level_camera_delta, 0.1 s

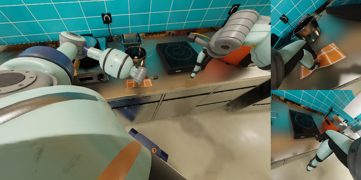R 279 303 331, 0 100 0, 58 0 81, 96, tips 15 -12 123, 21 106 124, 4 106 125, -13 107 122. L 17 515 422, 0 100 5, 17 5 -98, 8, tips 15 -30 124, 16 -62 125, 7 -44 73, -10 -40 65. Camera 1432, -1 82 57, 100 1 0

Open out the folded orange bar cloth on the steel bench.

R500500500 L501498497500500500492t501492498i501508498m500500499r500500499
